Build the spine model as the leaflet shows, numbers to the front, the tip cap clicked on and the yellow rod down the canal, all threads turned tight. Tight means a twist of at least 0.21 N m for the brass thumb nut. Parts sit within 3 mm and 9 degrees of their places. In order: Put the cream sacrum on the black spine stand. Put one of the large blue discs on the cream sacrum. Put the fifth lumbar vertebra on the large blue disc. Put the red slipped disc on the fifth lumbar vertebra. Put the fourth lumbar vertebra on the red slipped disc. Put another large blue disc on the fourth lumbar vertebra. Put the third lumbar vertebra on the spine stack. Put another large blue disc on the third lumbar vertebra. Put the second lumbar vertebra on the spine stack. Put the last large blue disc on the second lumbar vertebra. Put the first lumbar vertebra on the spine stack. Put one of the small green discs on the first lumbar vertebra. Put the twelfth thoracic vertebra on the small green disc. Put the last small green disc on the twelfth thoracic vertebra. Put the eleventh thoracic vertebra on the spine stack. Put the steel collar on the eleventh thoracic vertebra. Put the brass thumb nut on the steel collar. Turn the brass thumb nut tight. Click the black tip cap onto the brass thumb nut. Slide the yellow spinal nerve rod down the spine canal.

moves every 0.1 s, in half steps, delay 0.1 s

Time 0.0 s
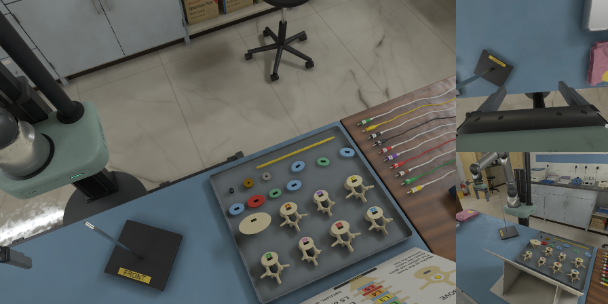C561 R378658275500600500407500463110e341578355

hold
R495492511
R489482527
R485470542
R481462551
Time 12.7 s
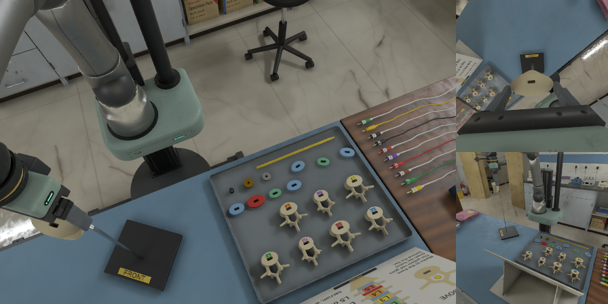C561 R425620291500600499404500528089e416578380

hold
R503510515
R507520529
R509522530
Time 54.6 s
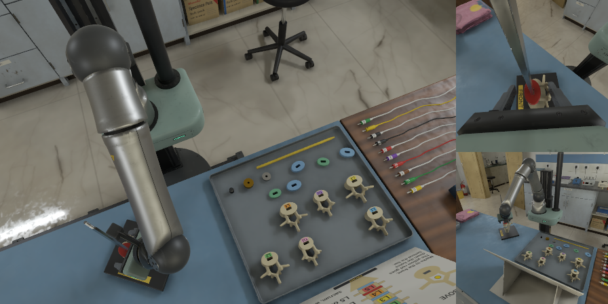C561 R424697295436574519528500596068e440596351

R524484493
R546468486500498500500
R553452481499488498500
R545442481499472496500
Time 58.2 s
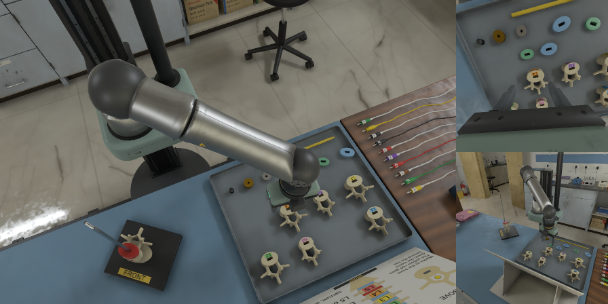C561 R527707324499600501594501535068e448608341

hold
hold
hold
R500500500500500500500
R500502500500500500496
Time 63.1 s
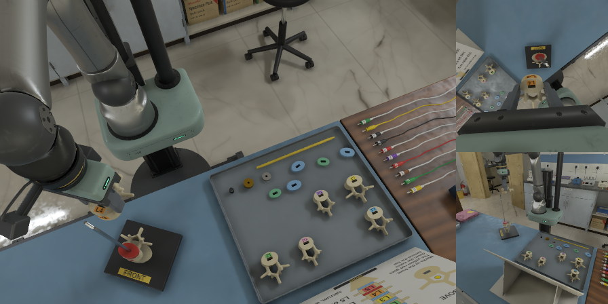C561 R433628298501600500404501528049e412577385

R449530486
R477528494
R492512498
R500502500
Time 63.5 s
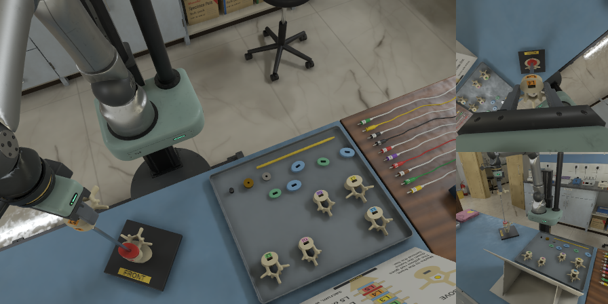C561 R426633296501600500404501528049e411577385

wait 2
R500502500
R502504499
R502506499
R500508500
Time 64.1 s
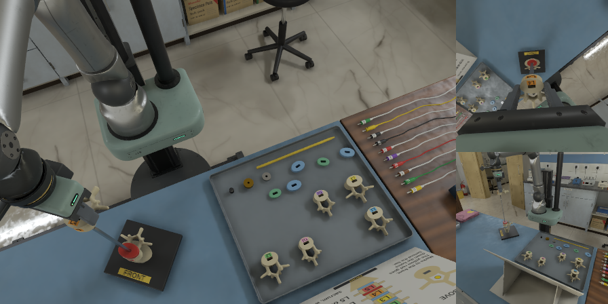C561 R426634296501600500404501528049e412577385

R500506500
hold
hold
R499522498
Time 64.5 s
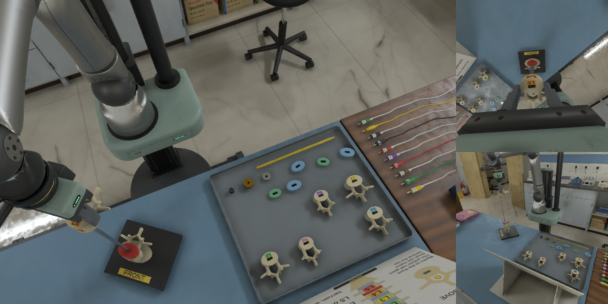C561 R426635296501600501404500528049e412577385

R499544498
R499558498
R499562498
R499554498
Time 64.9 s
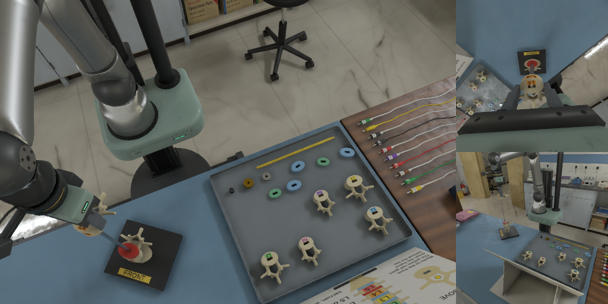C561 R426645296501600501404500528049e412577384

R499542498496500501500
R501524497483500504500
R501508497470500509500
R498500497463500510500
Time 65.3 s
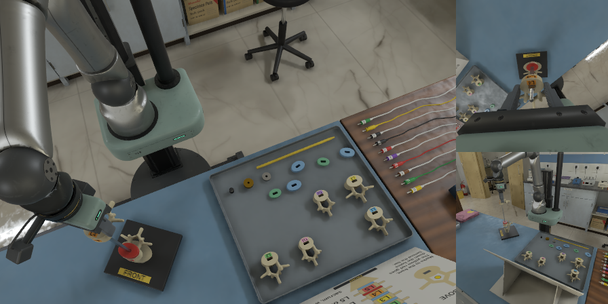C561 R426653296499600496404501528049e412577386

R498498497463500510500
R498498497463500510500
R499500496462500511500
R499500496462500511500
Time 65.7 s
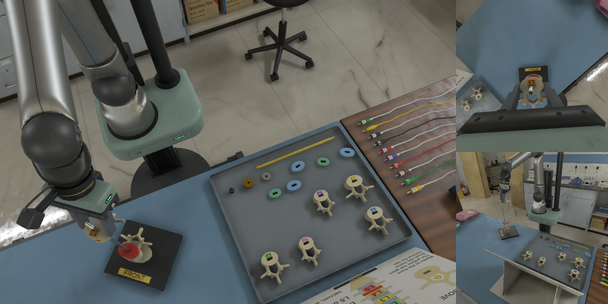C561 R426653295491593465404501528049e410576402

R498500497465500509500
hold
R499500498
hold
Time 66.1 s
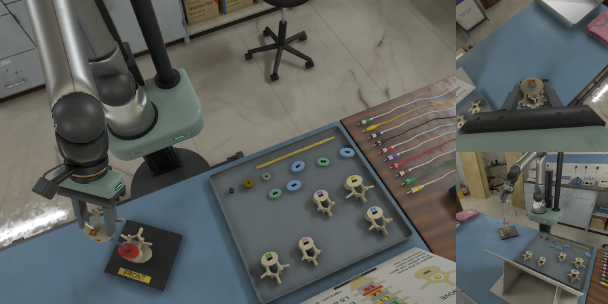C561 R426653295486584448404501528049e410576408

hold
R499526498
R499556498
R501576497
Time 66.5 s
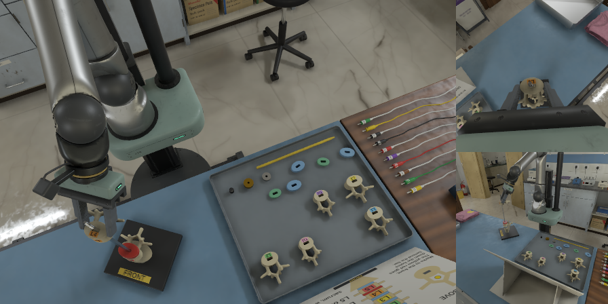C561 R426657295486584448404501528049e410576406

R499588498
R499594498
R499592498
R499586498
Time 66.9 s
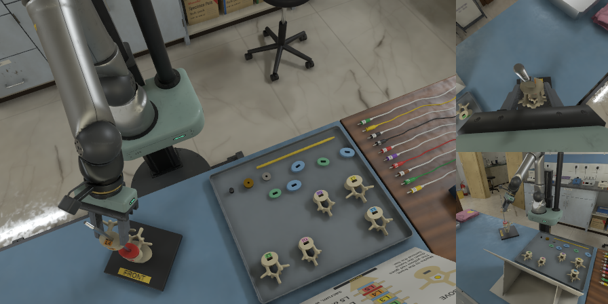C561 R426676295486584448404501528049e412576395

R499576498
R499556498
R499536498
R499518498
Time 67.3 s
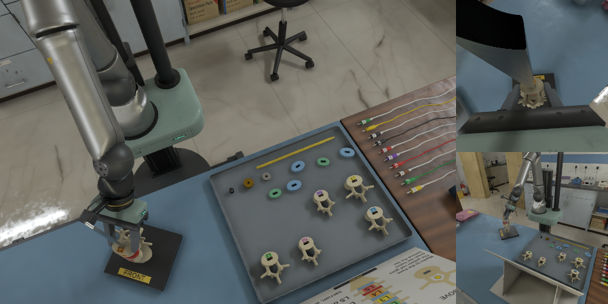C561 R426691295486585449404501527049e413577385

hold
hold
hold
R499500498500500500513
hold
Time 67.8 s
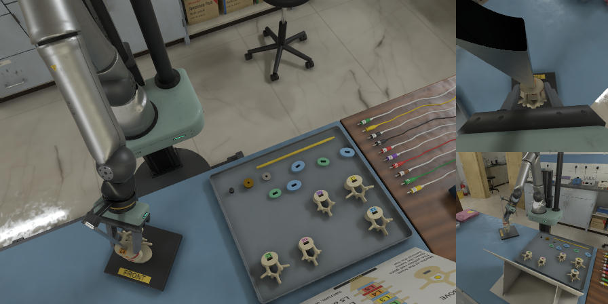C561 R426692295486585449404501528049e413577384

hold
hold
R502488511
R506468527
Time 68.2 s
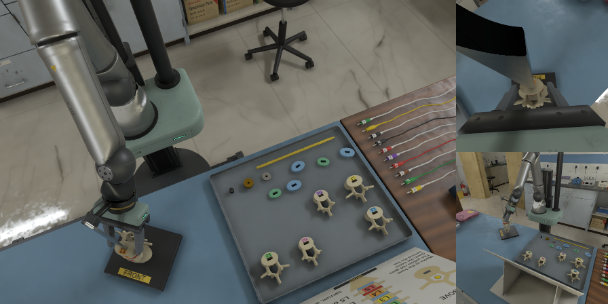C561 R426692295486585449404501528062e413577386

R512450543
R521440549
R532444541501490502500
R546456525503470501500
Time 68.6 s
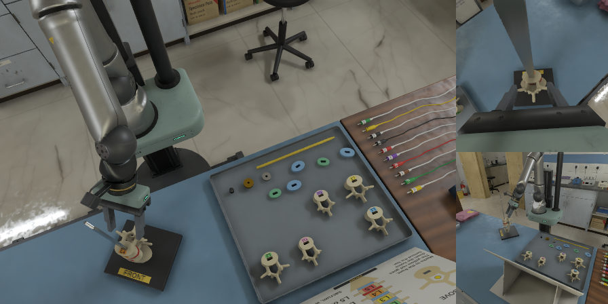C561 R430680304487584448404501526062e411576403

R562468509504452499500
R572472500503444501500
R581474498503440501500
R589476503503440501500
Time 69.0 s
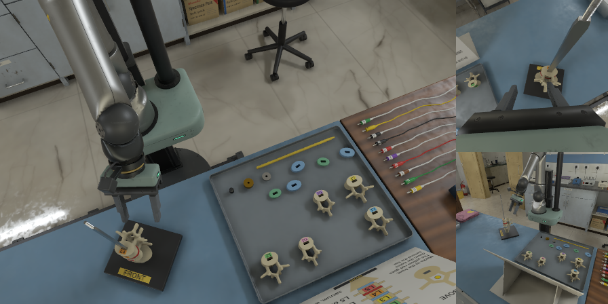C561 R444673306505586449400500490062e409576406

R590484509503440501500
R589498517503440501500
R586512527503440501500
R578528534504440502500
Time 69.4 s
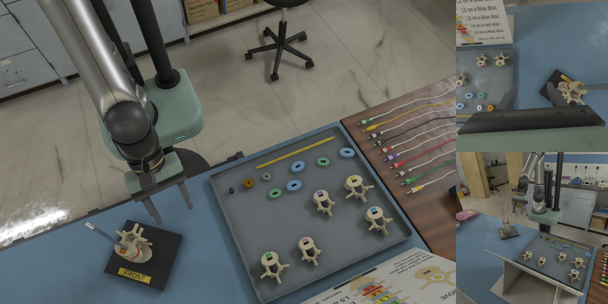C561 R464671309527587458415500447062e409576401

R574540542504442502500
R574550549501446502500
R575556553501450502500
R576558555502452503500
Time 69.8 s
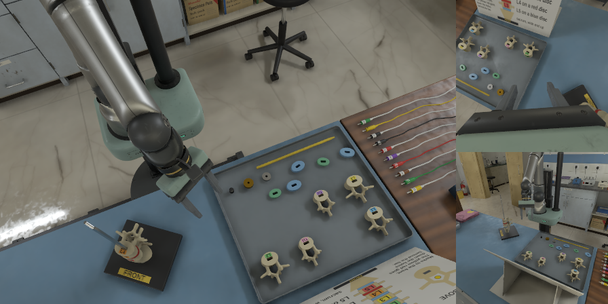C561 R481680319539588474445500417062e416576392

R575556553501450502500
R571552551501448502500
R571550548502448503500
R572550546501448504500
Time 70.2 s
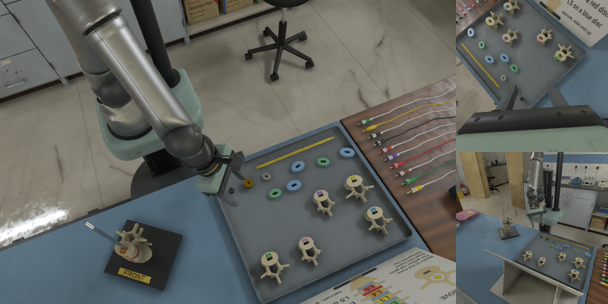C561 R498693330544590491480500402062e427580381

R574548542499454506500
R579546538499462506500
R586544534499464506500
R588542530499464506500
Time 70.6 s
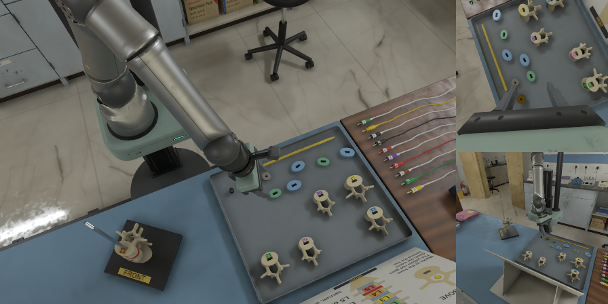C561 R515704339540591506514500401062e442587371

R580538526499466506500
R564530520497472507500
R539518512498482504500
R516506506500492500500
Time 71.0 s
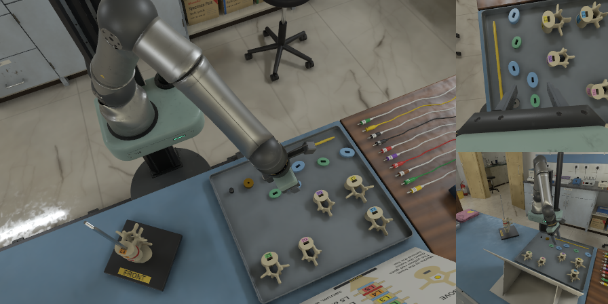C561 R531711344533594513537500407062e455595367

hold
hold
hold
R502514499505502489484
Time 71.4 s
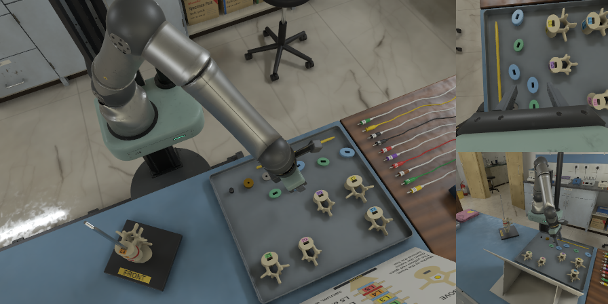C561 R532712344533593514539500408062e455595367

R503526501509502477500
R503530501511502473500
R504526502511504473500
R503526501510504476500
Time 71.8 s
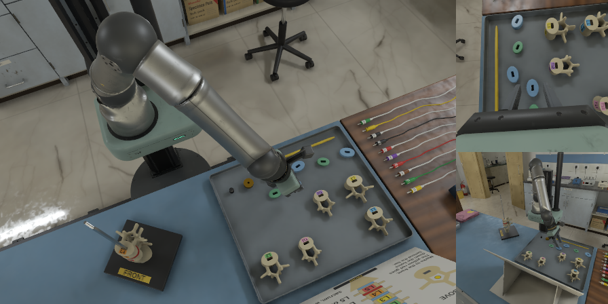C561 R533717345547586519538500407046e448600351

R503526501509502477500
R506524501508500483500
R504522499505500487500
R504514502
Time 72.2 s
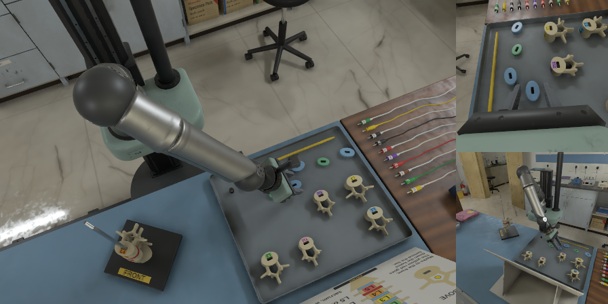C561 R534722345559577523536500407046e439611334

hold
hold
hold
hold
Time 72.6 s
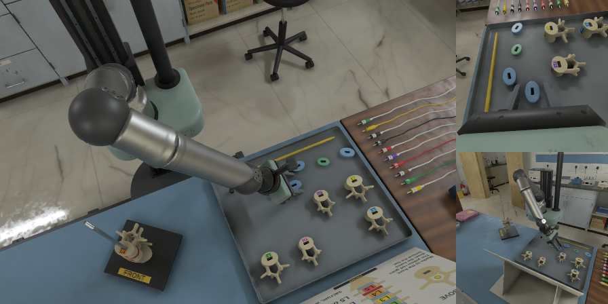C561 R534724345561576524536500407046e438612332

hold
R500500500500500500460
R500500500500500500460
R500500500500500500460
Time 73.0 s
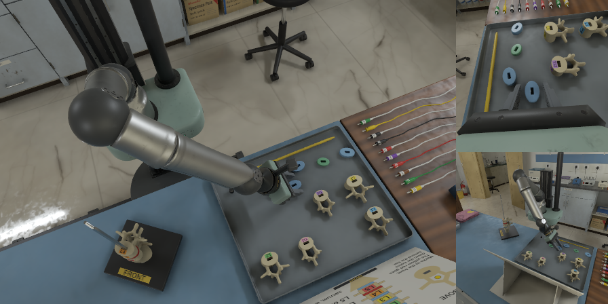C561 R534724345561576524536500407031e438612332

R500500500500500500490
R500484500500500500490
R499456498500500500490
R491432497
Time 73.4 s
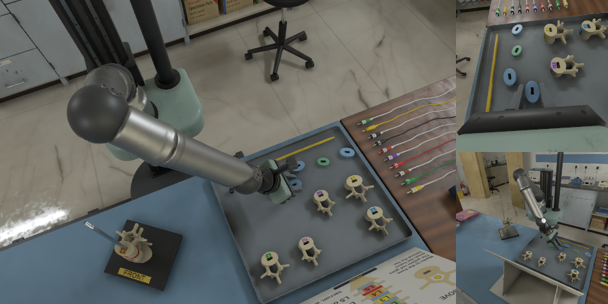C561 R534719345561576524536500407030e437608335

R480420492
R467422484500504500500e466436564
R455434477500512500500
R447438471500516500500
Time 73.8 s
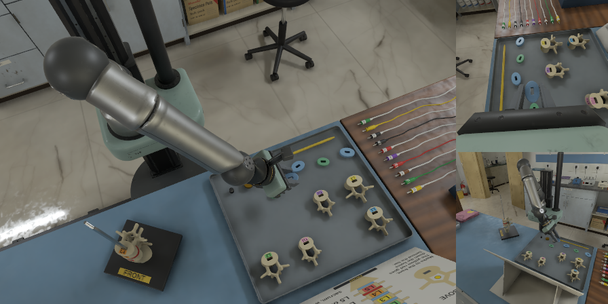C561 R527703341562576520532499405030e429594349

R436438466501516502500
R430436465503516501500
R429434463500516500500
R429434463500516500500
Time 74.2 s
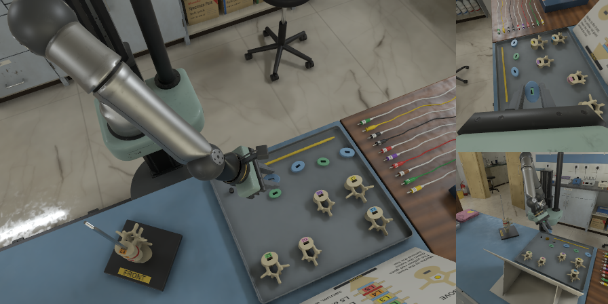C561 R512688334564576512519500402030e418584365

R428434464500516500500
R428434462500516500500
R428434462500514500500
R428434462500514500500
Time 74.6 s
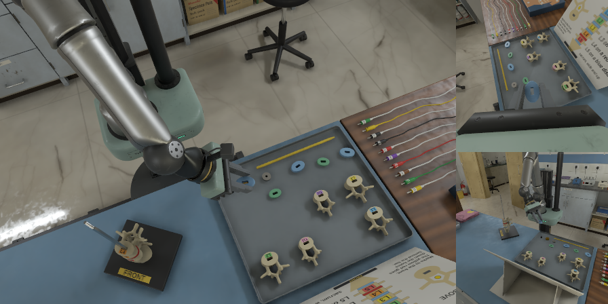C561 R496673326565576504507500400030e414578384

R428434462500516500500
R428434462500516500500
R428434462500516500500
R427434463500516500500
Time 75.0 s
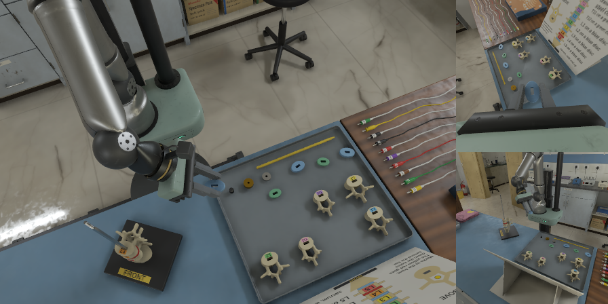C561 R479658317565575496495500400030e414576397

R427434463500516500500
R428434462501516502500
R428434462501516502500
R429436463500516500500
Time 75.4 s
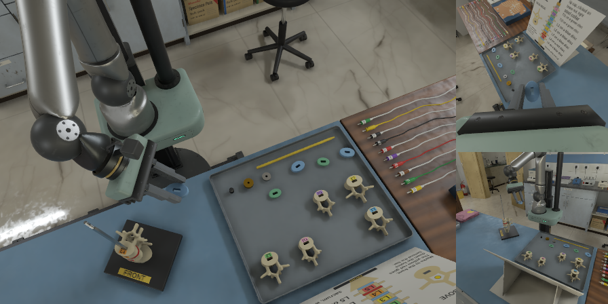C561 R463643309564576488482500402030e414576403

R432442464500520500500
R428450464500518500500
R419462463
R410478460
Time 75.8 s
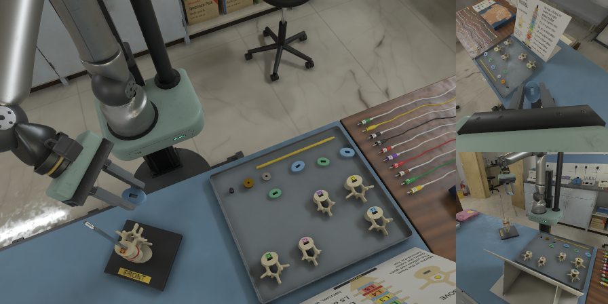C561 R446632301562576481471500404030e413576402

R407496459
R421514469
R449530479
R474530491
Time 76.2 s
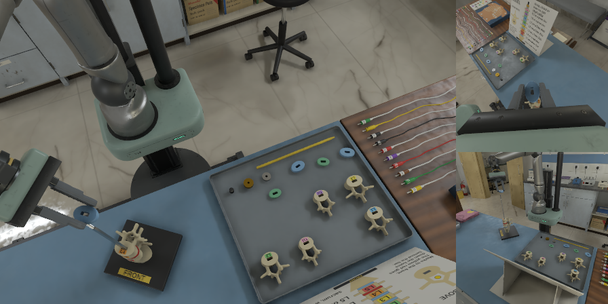C561 R429634294563576481472500404030e408576393

R491516497500500500500
hold
hold
hold
R503502501499500498500
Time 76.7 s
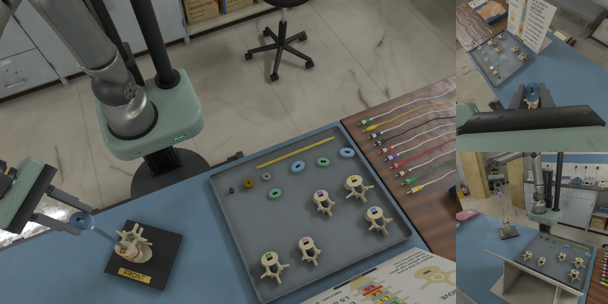C561 R428636294563576481472500404030e408576392

R502506499498500497500
R500508500
R500508500
R500504500
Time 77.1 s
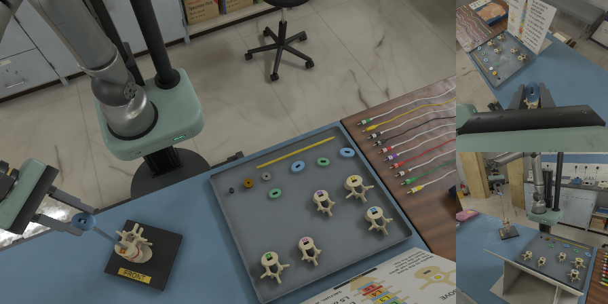C561 R428638294564575480472499404030e408576392

hold
hold
R498526501
R498556501
R499576498
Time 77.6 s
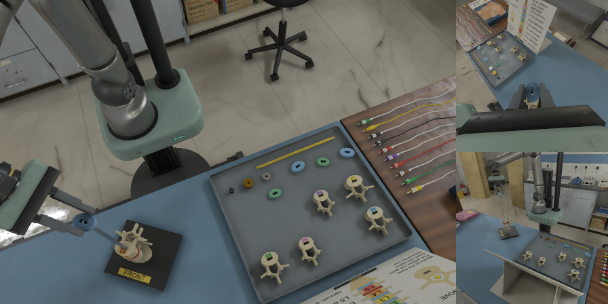C561 R428642294564575481472499404030e407576391

R500586500
R500592500
R500594500
R500592500
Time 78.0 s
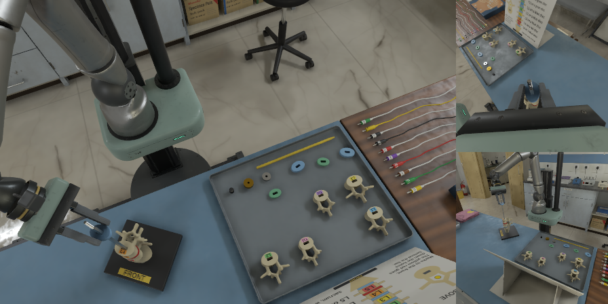C561 R428661294564574481472499404030e404578384

R498590501
R498584501e474514455
R500574500
R499556498
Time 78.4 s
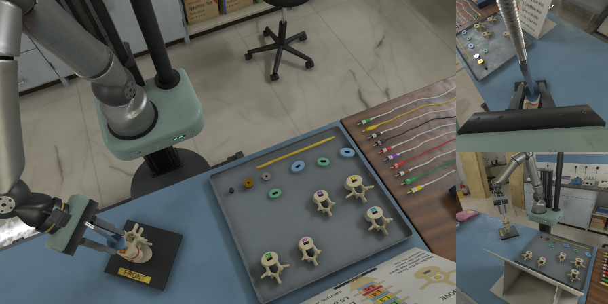C561 R428681294564574481472500404030e399581374

R500538500
R500518500
R500504500
hold
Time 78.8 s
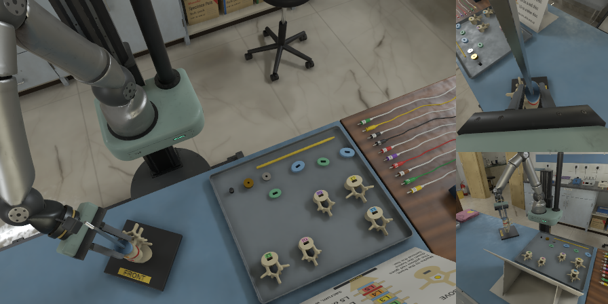C561 R428688294564575481472499404030e397582371

hold
hold
R500500500500500500536
hold
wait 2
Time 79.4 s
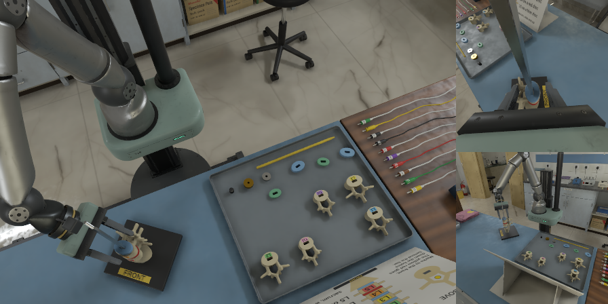C561 R428688294564575481472499404066e397582371

R496496501
R476484507
R455470516
R456466532501494502500
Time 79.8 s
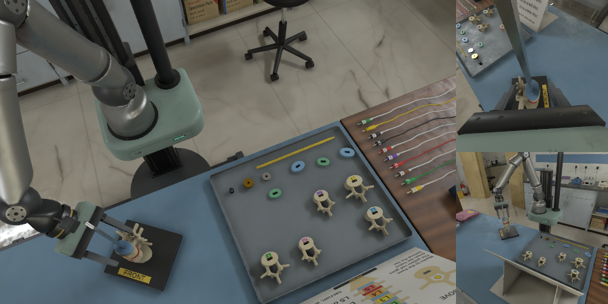C561 R424685295564575481472499404066e398581374

R475474548502488503500
R507492563502478506500
R539506575501470509500
R560514578502470511500
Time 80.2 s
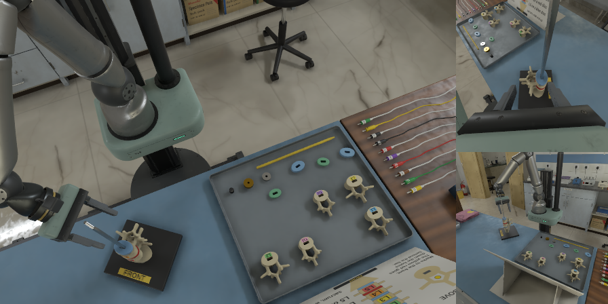C561 R422682307563577489484499401066e402578382

R569516577501472509500
R578516565501474509500
R581516552501474509500
R563512532500470510500
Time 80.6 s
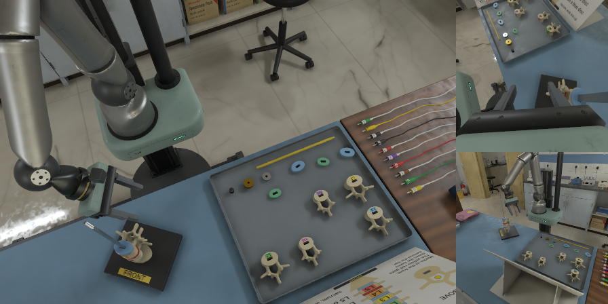C561 R438685323558582502505500400066e408577388

R541508518500468510500
R548508514497466509500
R565512514497464509500
R579514514495466511500
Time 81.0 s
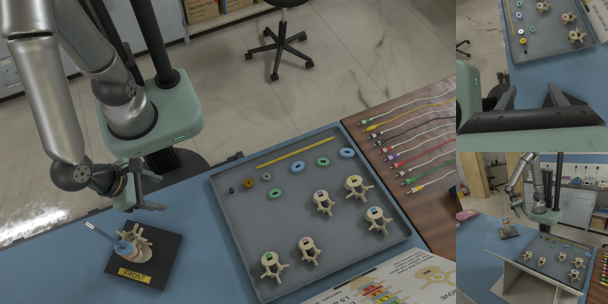C561 R450687327549586515530499405066e409577384

R588516515495466511500
R592514518495466511500
R592514515494466509500
R592516515494466509500
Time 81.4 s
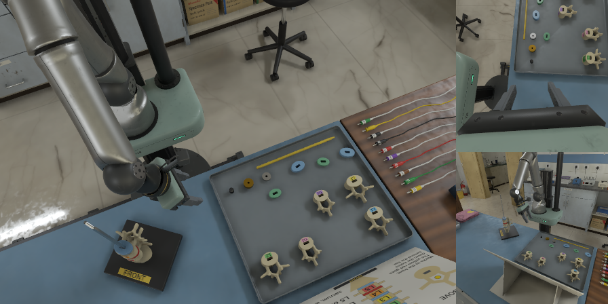C561 R470691330536590523555500416066e413580374

R591516513493466507500
R591516513491466508500
R589514514490466507500
R591514513490466507500
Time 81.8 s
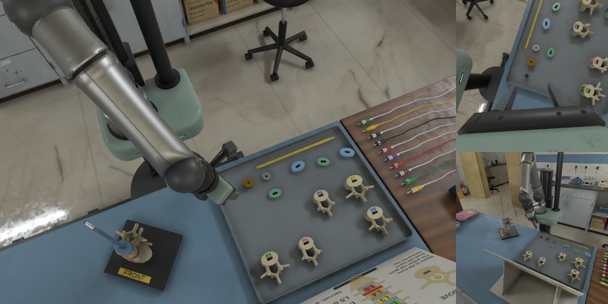C561 R490694334523594526575500434066e423585363

R591514513490466507500
R591516513491466504500
R590516512491466504500
R592516510489466505500
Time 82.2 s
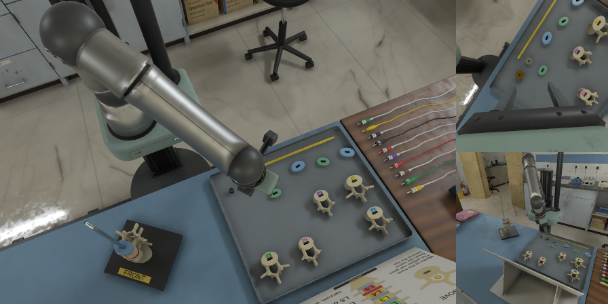C561 R511698336512596524590500456066e438593354

R593516512488466503500
R593514512488466501500
R594514511488466501500
R594516511488466501500
